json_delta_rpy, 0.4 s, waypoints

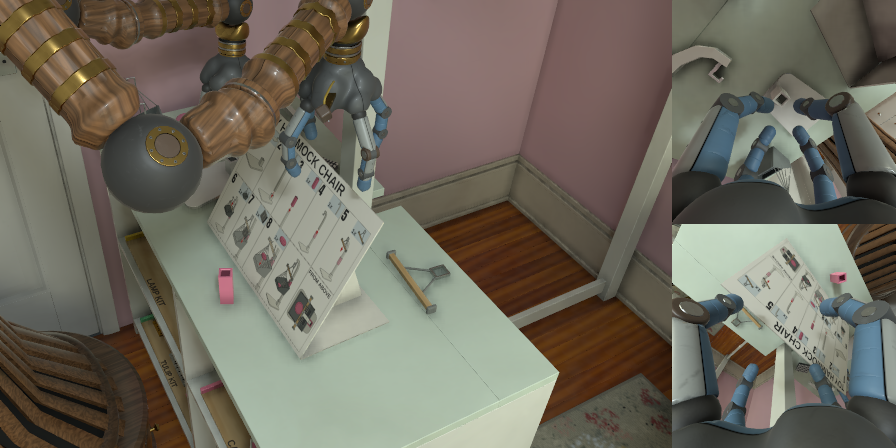R 602 -382 330, 0 0 -100, 0 100 0, 142, tips 0 -85 179, 77 0 179, 0 77 179, -77 0 179. L 613 60 112, -14 -14 -98, 5 -99 14, 45, tips 0 32 179, 33 0 179, 0 -32 179, -33 0 179. Base. Camera 33 -1217 1038, 43 63 -65, 84 -53 5

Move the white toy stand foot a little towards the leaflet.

{"right": {"position": {"x": -0.2, "y": 0.0, "z": -0.3}, "grip": 0.57, "thumb": {"thumb_x": 0.0, "thumb_y": 14.7, "thumb_z": 0.0}, "index": {"index_x": -18.5, "index_y": 0.0, "index_z": 0.0}, "middle": {"middle_x": 0.0, "middle_y": -18.5, "middle_z": 0.0}, "ring": {"ring_x": 18.5, "ring_y": 0.0, "ring_z": 0.0}}, "left": {"position": {"x": 6.5, "y": 1.4, "z": -26.1}, "rotation": {"roll": -2.1, "pitch": 1.4, "yaw": 0.7}, "thumb": {"thumb_x": 0.0, "thumb_y": -0.1, "thumb_z": 0.4}, "index": {"index_x": -0.4, "index_y": 0.0, "index_z": -0.1}, "middle": {"middle_x": 0.0, "middle_y": 0.4, "middle_z": 0.2}, "ring": {"ring_x": 0.4, "ring_y": 0.0, "ring_z": -0.1}}}
